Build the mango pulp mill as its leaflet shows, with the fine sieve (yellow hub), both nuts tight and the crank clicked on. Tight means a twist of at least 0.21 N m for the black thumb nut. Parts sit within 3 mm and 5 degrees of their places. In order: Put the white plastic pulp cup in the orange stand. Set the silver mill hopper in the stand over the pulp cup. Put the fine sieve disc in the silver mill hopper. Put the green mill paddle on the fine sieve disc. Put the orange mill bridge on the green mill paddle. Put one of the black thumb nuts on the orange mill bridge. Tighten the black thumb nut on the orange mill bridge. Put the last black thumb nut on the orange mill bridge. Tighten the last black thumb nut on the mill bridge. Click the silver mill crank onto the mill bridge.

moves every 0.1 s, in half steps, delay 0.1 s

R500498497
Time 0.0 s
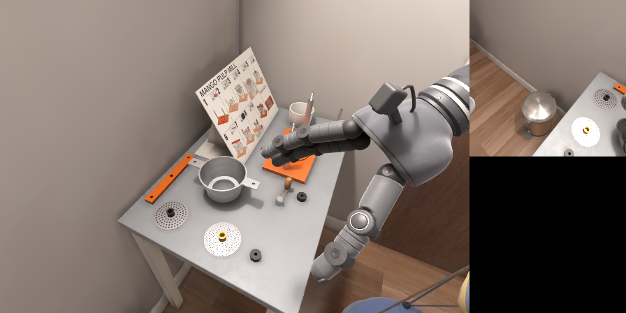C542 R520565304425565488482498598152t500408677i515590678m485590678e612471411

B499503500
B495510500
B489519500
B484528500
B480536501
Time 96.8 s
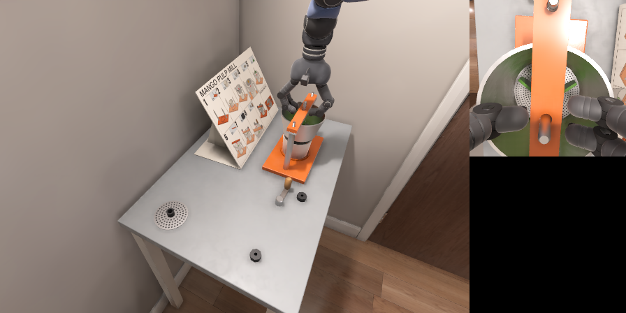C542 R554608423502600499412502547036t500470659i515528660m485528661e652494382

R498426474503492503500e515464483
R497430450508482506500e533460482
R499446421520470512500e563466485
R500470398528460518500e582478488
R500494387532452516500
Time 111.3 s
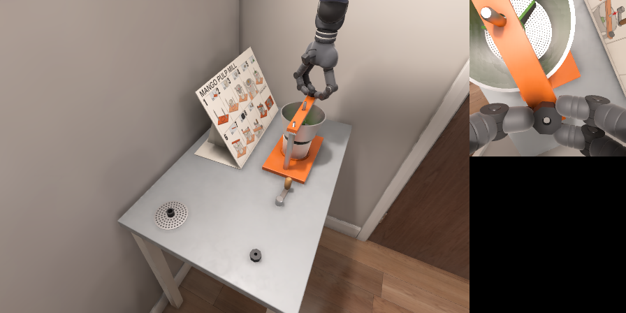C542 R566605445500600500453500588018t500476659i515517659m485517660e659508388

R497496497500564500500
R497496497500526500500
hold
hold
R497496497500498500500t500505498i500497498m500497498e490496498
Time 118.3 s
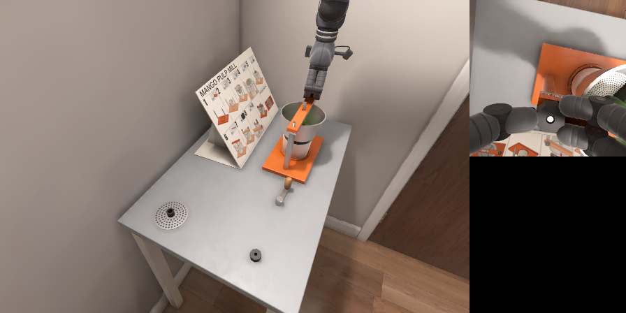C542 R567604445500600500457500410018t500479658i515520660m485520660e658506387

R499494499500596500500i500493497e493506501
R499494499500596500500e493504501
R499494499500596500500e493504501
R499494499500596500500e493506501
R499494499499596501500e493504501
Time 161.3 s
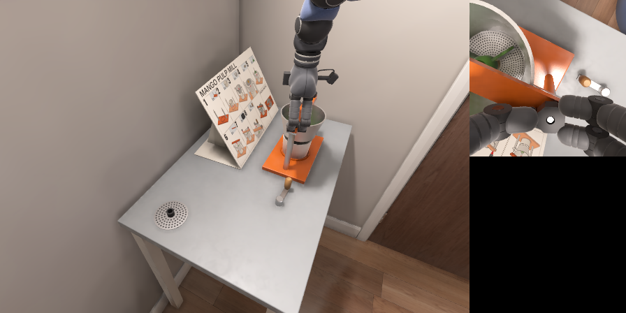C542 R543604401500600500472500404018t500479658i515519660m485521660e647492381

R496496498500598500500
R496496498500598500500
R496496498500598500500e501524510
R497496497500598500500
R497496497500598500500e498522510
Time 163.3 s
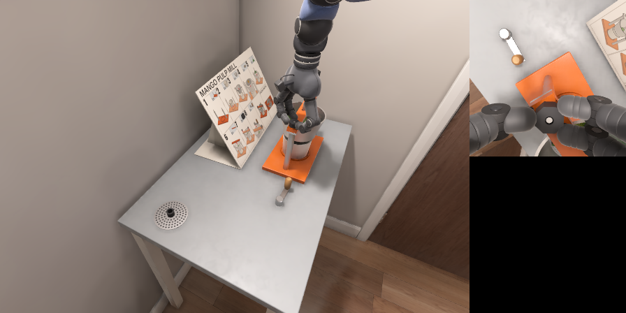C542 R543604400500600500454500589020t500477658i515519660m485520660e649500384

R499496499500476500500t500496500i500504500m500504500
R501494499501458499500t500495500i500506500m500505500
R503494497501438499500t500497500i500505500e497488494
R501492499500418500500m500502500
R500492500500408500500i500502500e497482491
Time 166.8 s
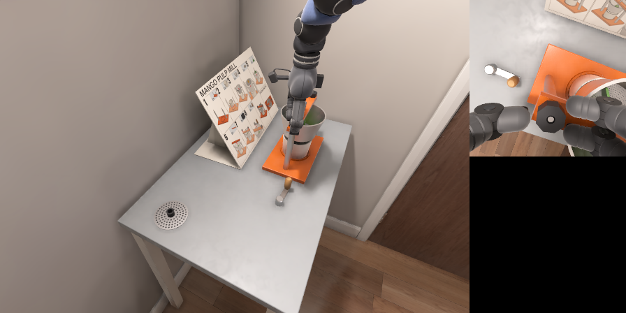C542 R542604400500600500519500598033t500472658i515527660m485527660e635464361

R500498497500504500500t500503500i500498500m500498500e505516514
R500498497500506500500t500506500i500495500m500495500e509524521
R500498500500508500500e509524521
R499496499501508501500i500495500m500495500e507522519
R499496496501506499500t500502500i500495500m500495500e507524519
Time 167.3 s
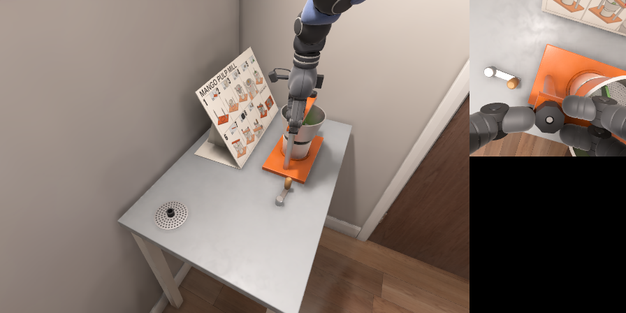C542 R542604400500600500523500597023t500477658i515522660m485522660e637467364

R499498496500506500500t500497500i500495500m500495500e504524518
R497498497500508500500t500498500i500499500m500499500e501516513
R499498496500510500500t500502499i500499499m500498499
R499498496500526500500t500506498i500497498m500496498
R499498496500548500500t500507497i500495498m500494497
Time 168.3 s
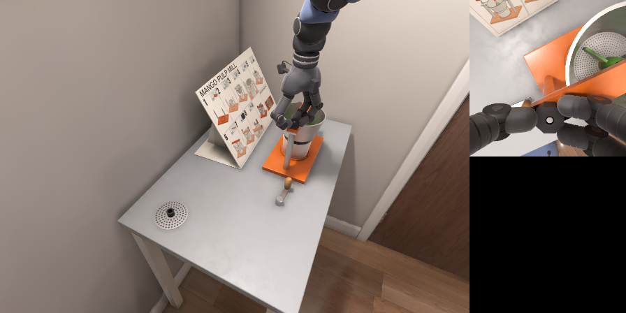C542 R542604401500600500589500545018t500479658i515518660m485520661e642477372

R496498498500600500500
R496498498500600500500e505532520
R496498498499598501500
R496498498501598501500
R496498498501600501500e504530516
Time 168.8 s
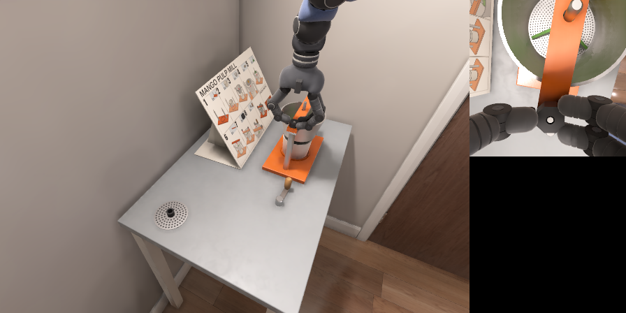C542 R542604401500600500589500455018t500479658i515519660m485521661e645485377

R496498498499600501500
R496498498499600501500
R497498500500600500500e502528514
R496498498500598500500
R496498498501598501500
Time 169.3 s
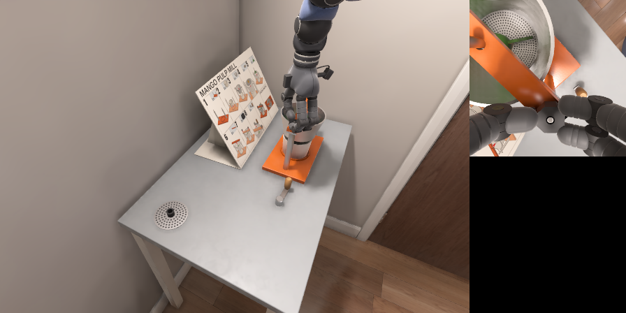C542 R543604401500600500508500400018t500479658i515519660m485520661e647493381

R496496498501600501500e503526511
R496496498500600500500
R496496498500598500500
R496496498500596500500e500522508
R496496498500596500500
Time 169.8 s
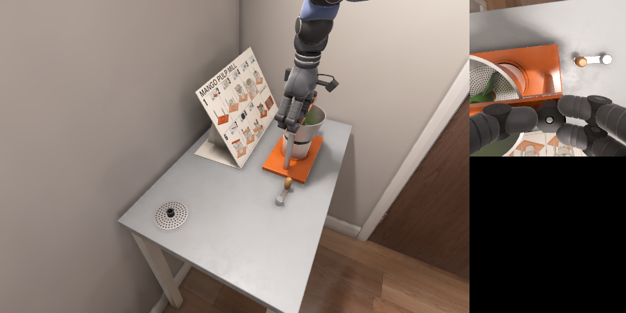C542 R543604401500600500425500433018t500479658i515518660m485519661e649500384

R496496498500596500500
R496496498500596500500e500520508
R499496499500592500500e497506503
R497496497500590500500e496488496
R497496497500590500500
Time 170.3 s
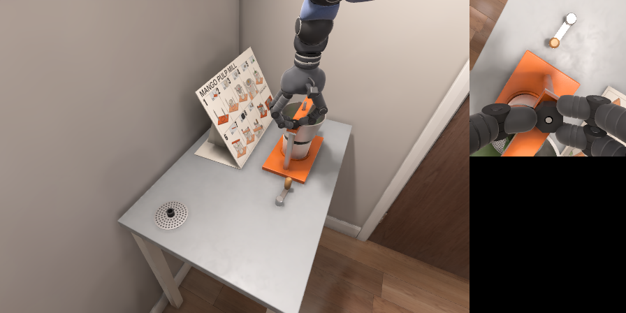C542 R543604400500600500401500515018t500478658i515518660m485519661e649501385

R497496497500592500500e497510503
R497496497500592500500
R497496497500592500500
R496496496499588501500e497506503
R496496496500564500500
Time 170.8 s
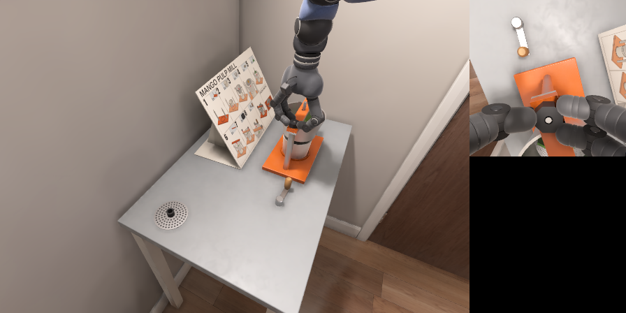C542 R543604400500600500440500580018t500478658i515517660m485519661e649504386

R499496496500530500500
hold
R499496496
Rt500504499i500497498m500495497
R499496496500498500500t500502499i500498499m500498499e494494497
R499496496500494500500t500499500i500501500m500500501e494486494
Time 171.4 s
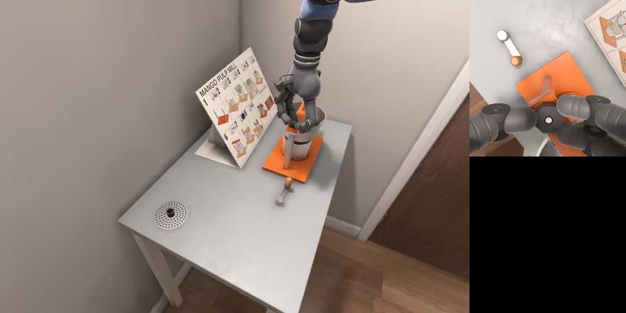C542 R543604400500600500458500591018t500478658i515518660m485519661e649504386

R499496496500490500500t500498500i500502500m500502500e495480491
R499496496500488500500t500497500i500503500m500503500e495480491
R500496497500476500500t500496500i500504500m500504500e497500500
R501494499500458500500t500495500i500507500m500507499
R501496499501436499500t500498500
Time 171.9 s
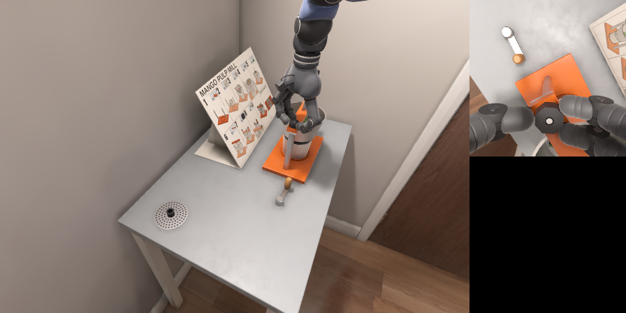C542 R542604400500600500444500583026t500474658i515522660m485523661e649500384

R501494499501418499500t500499500m500503499
R501494499500406500500e497482491
R501494501500402500500m500499500
R500494500503402500500
R499498499501404499500e495482491
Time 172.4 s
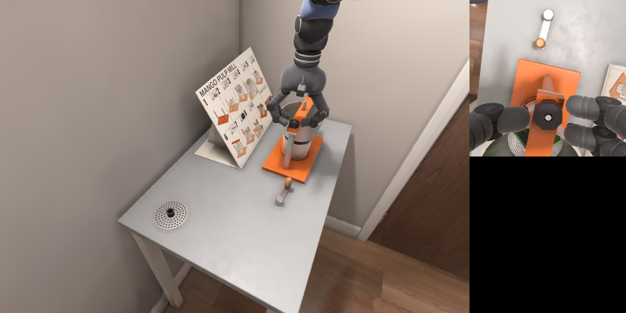C542 R543603401500600500401500515033t500472658i515526660m485527660e648495382

R499498499500402500500
R499496499500402500500e492478488
R500496500501402499500
R500496500501404499500
R499498499500404500500e490480490
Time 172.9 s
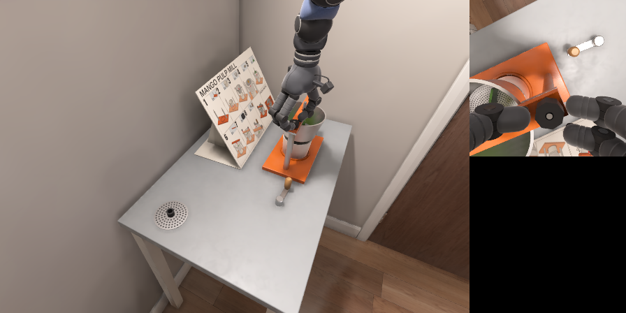C542 R543603401500600500423500437032t500472658i515526660m485526660e647489379

R497496500500402500500
R497494497501402501500
R497498497501402501500e488478484
R499498499501402499500
R499496496501402499500
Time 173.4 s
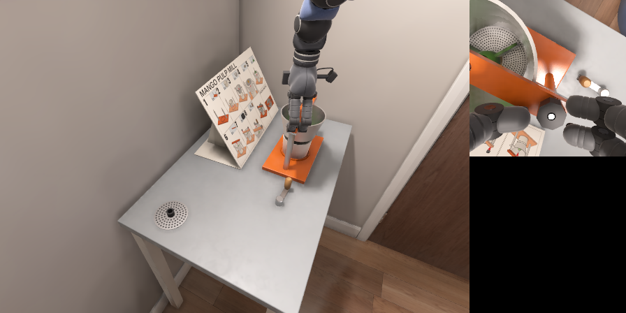C542 R542604402500600500504500400032t500472658i515526660m485526660e645482375

R499496496500402500500e486476483
R499496496500400500500
R497496494501398501500
R497496494501398501500e484472480
R500498494501398499500
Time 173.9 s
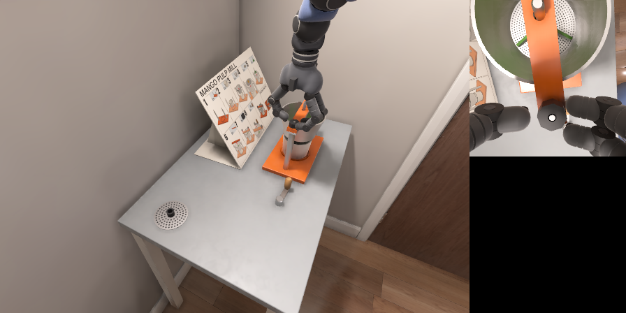C542 R541604401500600500589500453032t500472658i515526660m485526660e640472368

R500496494501398499500
R500498494500400500500
R502496496500402500500
R503496494500404500500
R502498496500406500500e494496494
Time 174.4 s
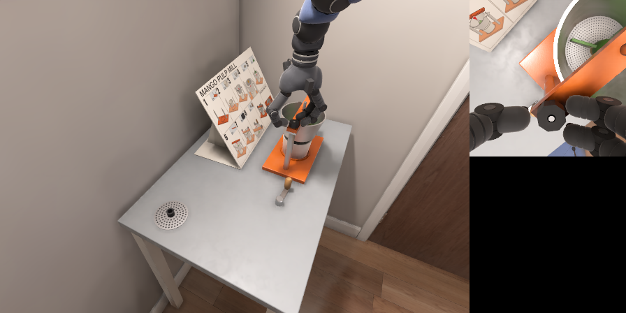C542 R541604401501600500593499537032t500472658i515526660m485526660e636466362

R502498496500406500500e503508506
R502500496500406500500e503510509
R502500496500416500500e500506506
R500498497500452500500
R500496497500484500500
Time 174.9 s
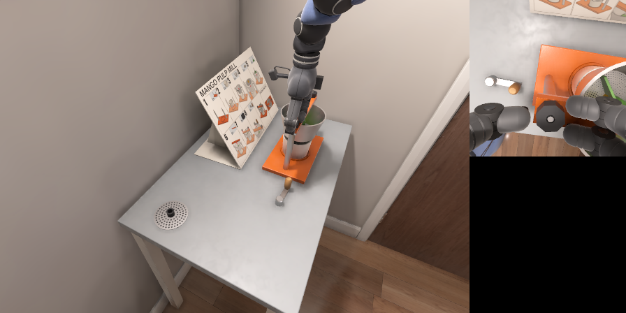C542 R542604400500600500532500595032t500472658i515526660m485526660e635464361

hold
hold
R500498497500504500500t500505500i500495500m500495500e504516513
R500498497500506500500e508522520
Ri500495500m500495500
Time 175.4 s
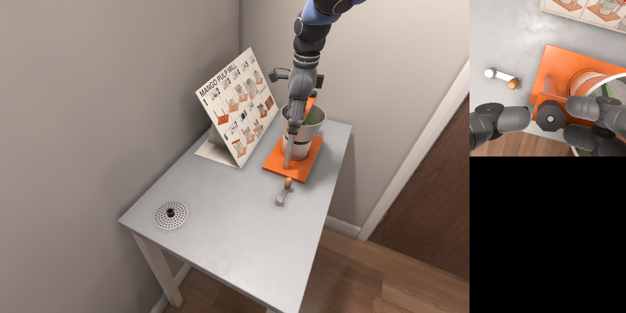C542 R542604400500600500526500596028t500474658i515524660m485524660e637466363

R497498497501506501500t500503500i500495500m500495500
R496498496500520500500i500495500m500495500e511532526
R499498496500540500500t500503500i500495500m500499500e515544536
R499500499500568500500t500503500i500500499m500499499
R497498497500592500500t500501499i500498498m500497498
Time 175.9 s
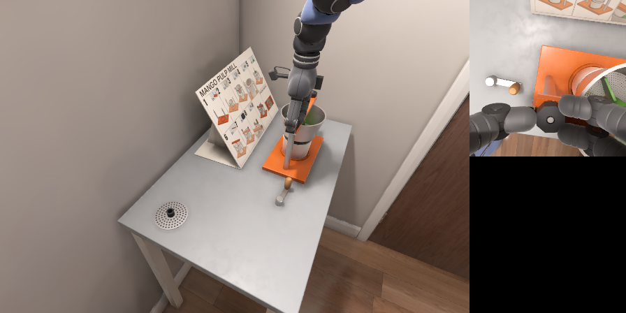C542 R542604400500600500548500588019t500478659i515519661m485521661e640472368

R497498497500602500500t500507496i500493496m500492496
R499498499500602500500t500511493i500488494m500487494
R497498497500600500500t500512493i500488494m500487494e504534521
R496498498500598500500t500512493i500487494m500487494
R496496498500598500500t500512494
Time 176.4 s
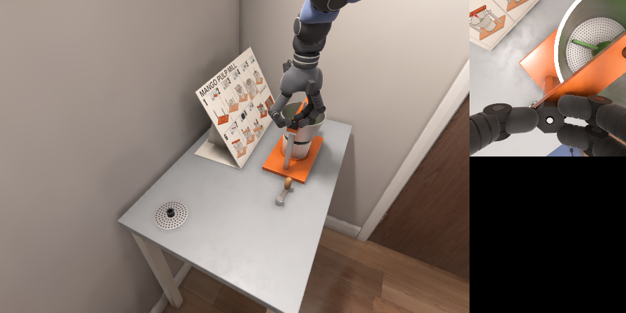C542 R542604401500600500599500513018t500479658i515519660m485520660e643481374

R496496498500598500500m500486494e505534520
R497498500499598501500
R496498498500598503500e505530517
R499498499501598501500
R496498498500596500500
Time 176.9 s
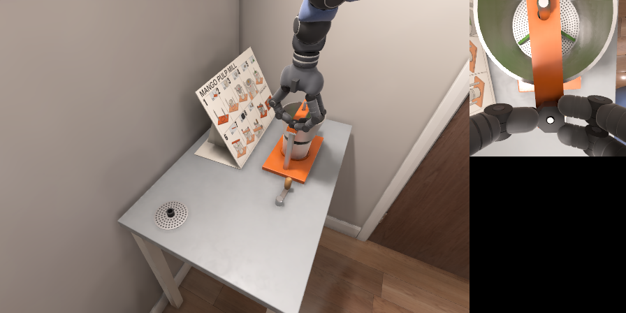C542 R542604401500600500570500428018t500480658i515519660m485521661e646488379

R496498498500596500500
R496498498501598501500e505528514
R496498498501598501500
R496498498501598501500e504526513
R496498498500598500500
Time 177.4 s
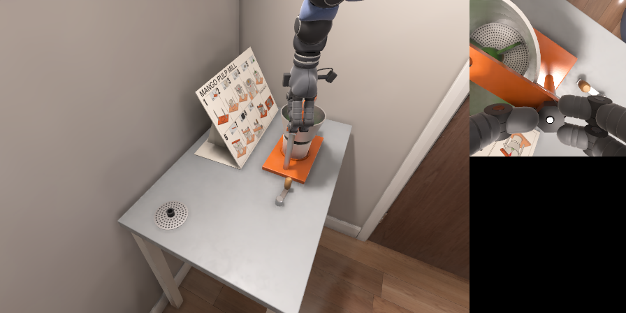C542 R543604401500600500494500400017t500480658i515519660m485520661e647494382

R496498498500598500500e503526511
R496498498501598501500
R496496498501598501500e503522509
R496496498500598500500
R497496497500594500500e496512504
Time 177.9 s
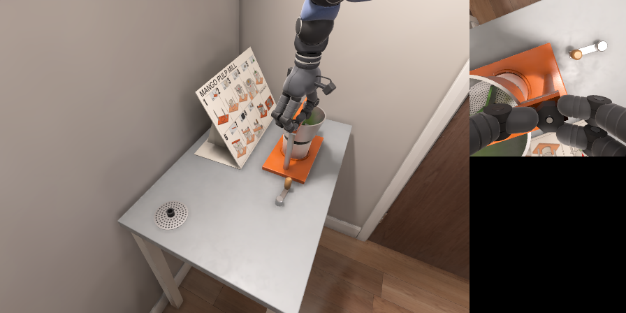C542 R543604401500600500417500445017t500479658i515518660m485520661e649500384

R497496497500580500500e495478491
R499496499500566500500e491452479
R499496499500556500500e491460481
R499496499500548500500e492472486
R499496499500542500500e493480490
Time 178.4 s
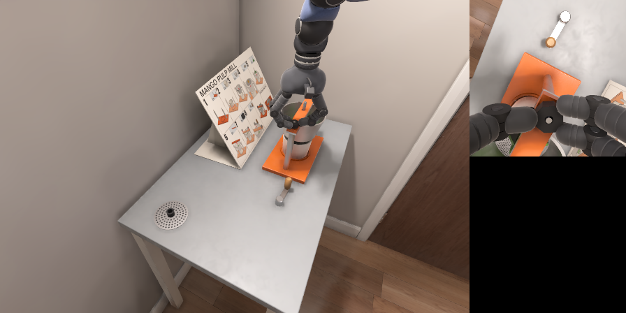C542 R543604400500600500401500517017t500479658i515517660m485519661e648493381

R499496499500534500500
R499496499500520500500
hold
hold
Rt500509496i500493496m500491496
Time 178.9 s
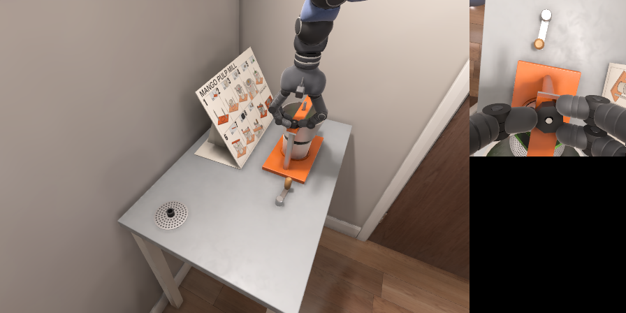C542 R543604400500600500407500536018t500478658i515517661m485520661e648492381

Rt500502499i500498499m500498499
Rt500499500i500501500m500501500
Rt500498500i500503500m500503500
Rt500497500i500504500m500504500
Rt500496500i500507500m500505500
R500498497t500496500i500507499m500503499
Rt500498500i500504499
Rt500501500
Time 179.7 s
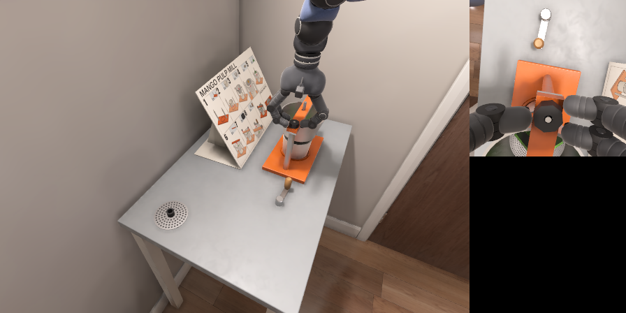C542 R543604400500600500407500536029t500474658i515525660m485525660e648492381

Ri500499500
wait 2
R500470497t500498501i500502501m500502500e499486493
R500444492501502501500i500502500e505472487
R494440467508504506500t500498500
R486458442515504513500
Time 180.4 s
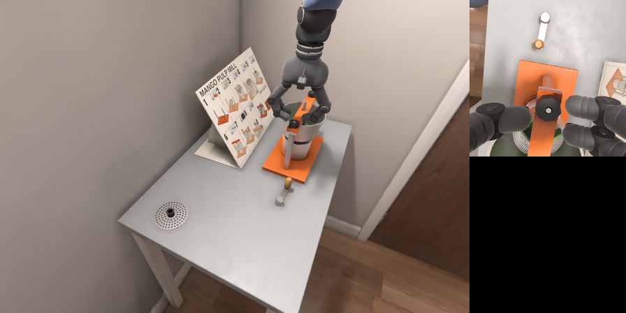C542 R542596398498600503407497538032t500472659i515526660m485526660e650487378

R482492426518506519500
R482530423519508520500e527518511
R482556426514508517500e504526513
R479566429505508511500e485534517
R480574436497508506500e471542519
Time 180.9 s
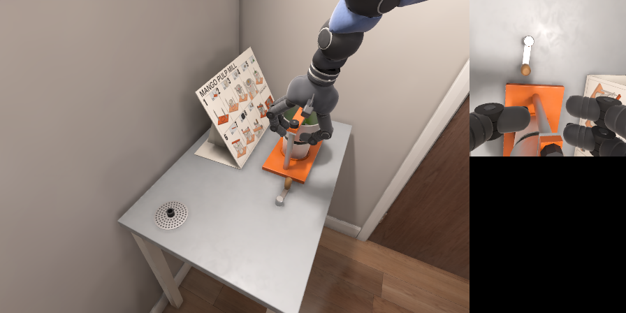C542 R537604379484597517412478542032t500472658i515526660m485527660e653490380

R484580446492508500500e463546519
R487582457486508491500e449548516
R490582466481508483500e435550513
R491584476479508481500e433554511
R492582483482506484500e440556510
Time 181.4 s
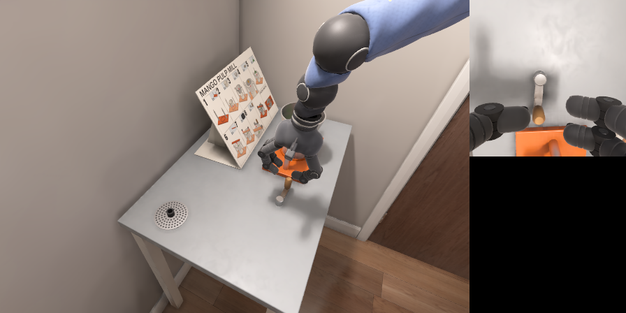C542 R533628369495600505414493551032t500472658i515526660m485527660e637502383

R496568490490504490500e460550510
R499546496496502496500e480536508
R500522497
hold
hold
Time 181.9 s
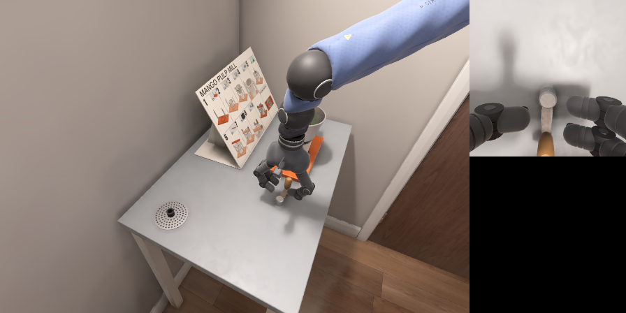C542 R533639368500600500415500553032t500472658i515526660m485527660e631509385

hold
R500516497
R502536496
R502548496500498500500
R500546497e490530507
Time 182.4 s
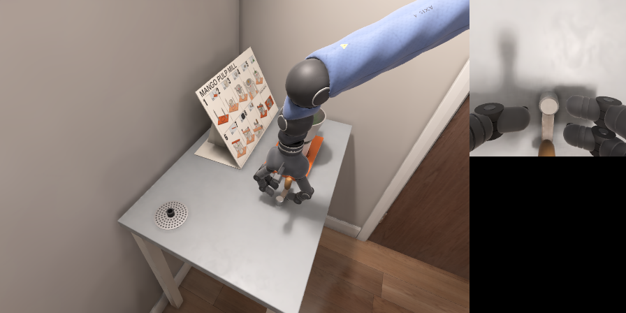C542 R533646367500600500415500552032t500472658i515526660m485527660e630513386

R499536496e490522504
R500522497
hold
R500500497
hold
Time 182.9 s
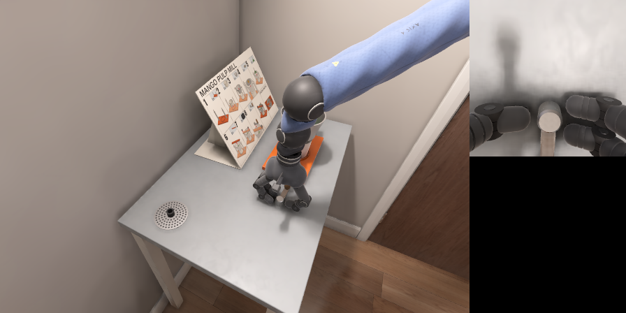C542 R533652367500600500415500552032t500472658i515526660m485527660e628516386

R500498497
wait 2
Rt500506500i500495500m500495500
hold
Ri500495500m500495500
Rt500503500i500495500m500495500
Ri500495500m500495500
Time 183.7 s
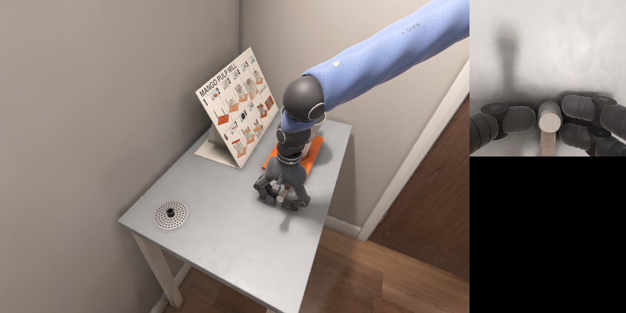C542 R533652367500600500415500552022t500477658i515522660m485522660e629516386

Rt500502500i500495500m500495500
Rt500503500i500495500m500495500
Rt500499500i500495500m500499500
Rt500501499i500498499m500498499
Rt500507496i500495497m500493496
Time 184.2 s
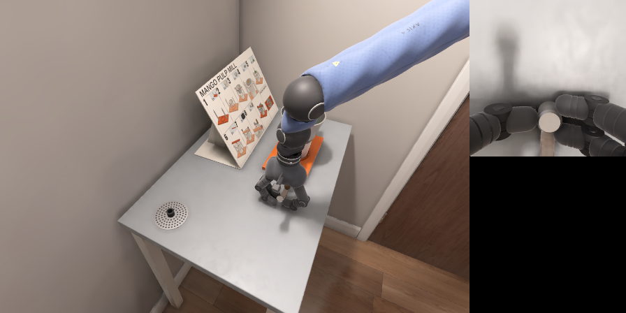C542 R533652367500600500415500552015t500478659i515515660m485517661e629516386

Rt500513493i500492495m500490494
Rt500510495i500494496m500492496
Rt500510496i500492496m500491496
hold
hold
R500476500t500509496m500490495
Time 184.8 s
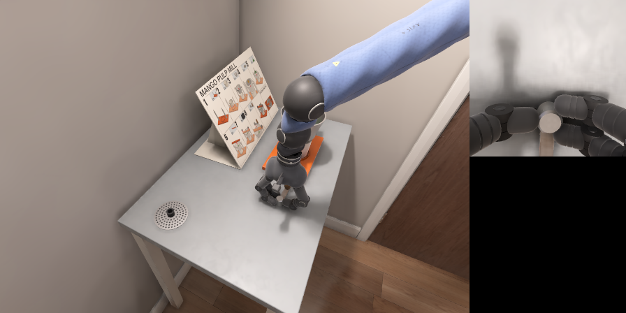C542 R533652367500600500415500552013t500481658i515515660m485516660e629516386

R504450502501500501500
R515424507507500507500t500510495i500491495e545458498
R528408515512500513500i500490495m500489494e572446498
R533402521519500520500t500512494i500489494m500488493e591448497
R535404522525498523500t500513493i500488493m500486492e601456495
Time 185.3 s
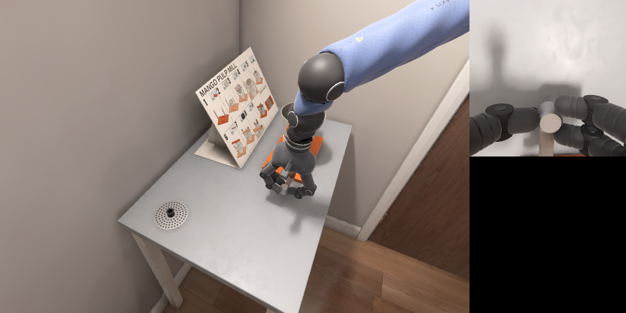C542 R536638370495600505415493552012t500481658i515515660m485516661e639507386

R533402526526498522500e601458493
R533402529525498520500e594462488
R532402533518500513500e582462485
R532402539513500505500e571464482
R529402547507498499500e560468482
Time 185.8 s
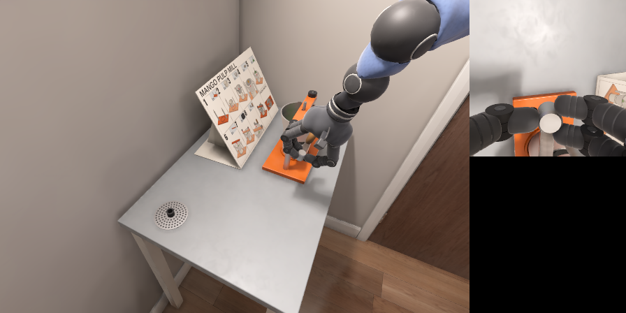C542 R546609380475593527418465546012t500481658i515515660m485516660e668493382

R527406554503498494500e551470481
R525412564496500490500e537474484
R522422576490500487500e517478486
R516438590482498484500e493484493
R510460601476498481500e467494501
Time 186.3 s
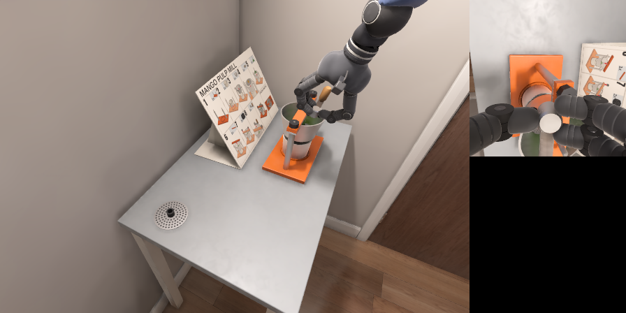C542 R554586398481596522415473546012t500481658i515515660m485516660e676486377

R502494606476498484500e445508509
R495522599480498488500e437520515
R497538572490500493500e453526517
R499538540e476526515
R501526513e491518508
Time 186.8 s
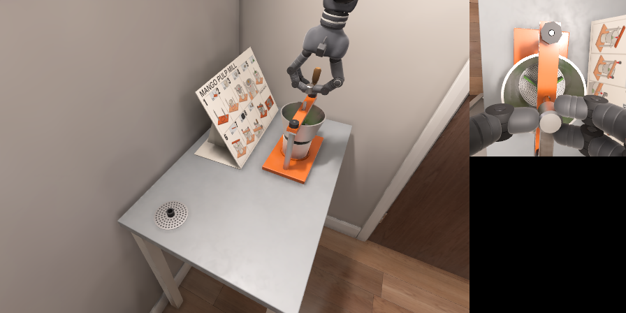C542 R555590422491600504413491548012t500481658i515515660m485516660e665490380

R500508500503500500500e497512506
R499502496e496510504
R499502496
hold
hold
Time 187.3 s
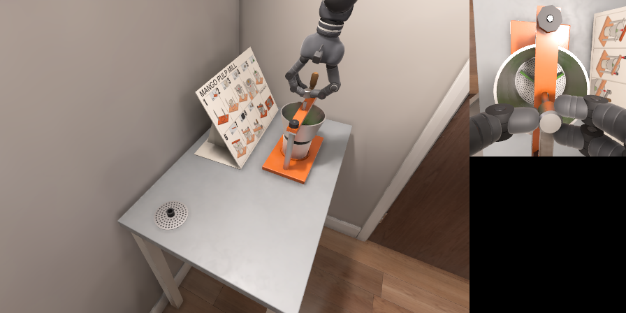C542 R555593423491600505413490548012t500481658i515515660m485516660e664491381

hold
R499506496501498499500
R499516496502498496500
R499516496
R499510496
R500508497
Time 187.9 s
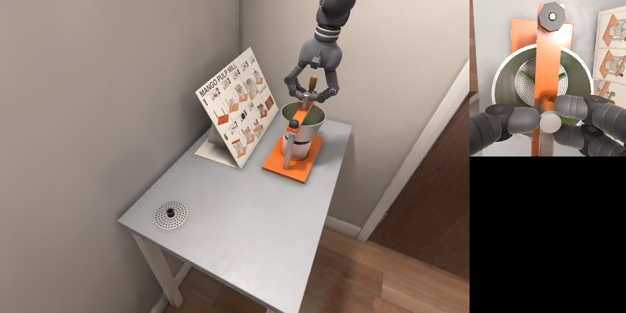C542 R554596422493600505412492547012t500481658i515515660m485516660e663492381

R500506497
Rt500512494
hold
hold
R500506497t500514493i500487492m500485491
R500516497i500486492
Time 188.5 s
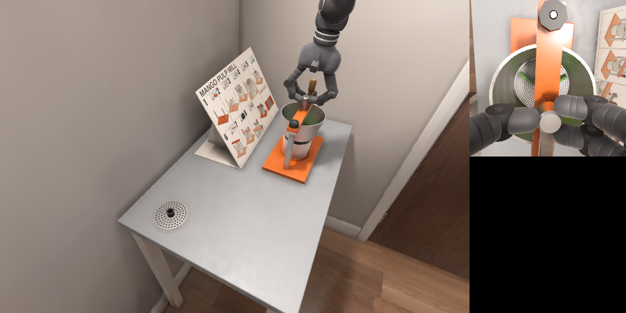C542 R554598422493600505412491547012t500481658i515515660m485516660e663493382

R500518497
R500514497
R500518497e496508504
R500522497
R500524497t500515492i500487494m500486493
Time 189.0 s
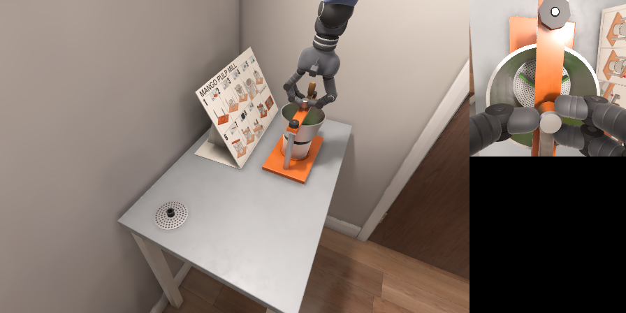C542 R555601422493600505412491547012t500481657i515515659m485516660e662494382

hold
hold
R500512497
R500502497
R500492497
R502484496
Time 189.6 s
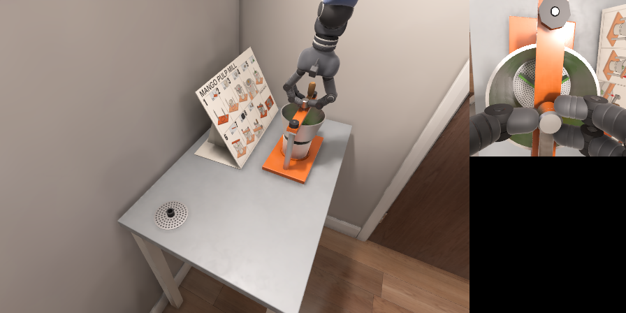C542 R554601422493600505412492547012t500481657i515515660m485516660e662494382

R502484496
hold
R499492496
R499494496
hold
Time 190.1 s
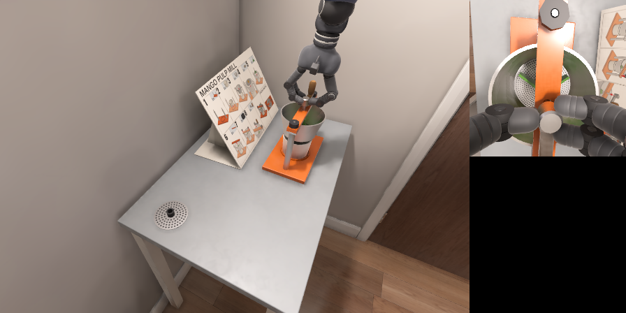C542 R555599422493600505412491547012t500481658i515515660m485516661e663493382

hold
hold
R500500497
R500504497
R499504499
R497502497
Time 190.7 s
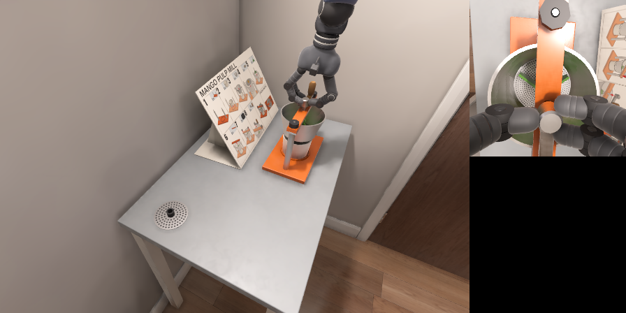C542 R555600422493600505412492547012t500481658i515515660m485516661e663494382

R499500496
hold
hold
R500498497
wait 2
Rt500508496i500493496m500492496
Rt500501500i500499500m500499500
Rt500498500i500501500m500501500
Rt500497500i500503500m500503500
